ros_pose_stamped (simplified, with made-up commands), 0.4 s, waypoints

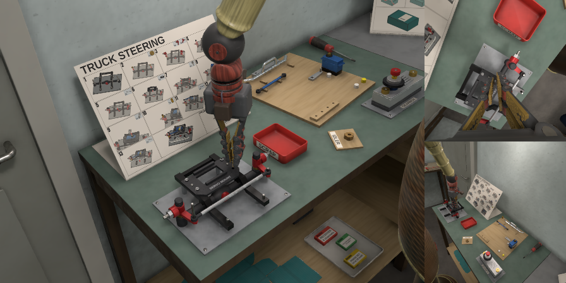R 456 334 974, -1 -2 -100, -79 -61 2, 8. Base. Camera -200 773 1621, 68 -40 -61, -55 -83 -7
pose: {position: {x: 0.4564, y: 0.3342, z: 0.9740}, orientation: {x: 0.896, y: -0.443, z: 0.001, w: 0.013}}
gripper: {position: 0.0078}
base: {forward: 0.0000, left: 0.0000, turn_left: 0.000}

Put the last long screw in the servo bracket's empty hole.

pose: {position: {x: 0.4564, y: 0.3342, z: 0.9640}, orientation: {x: 0.896, y: -0.443, z: 0.001, w: 0.013}}
gripper: {position: 0.0056}
base: {forward: 0.0006, left: -0.0001, turn_left: 0.000}
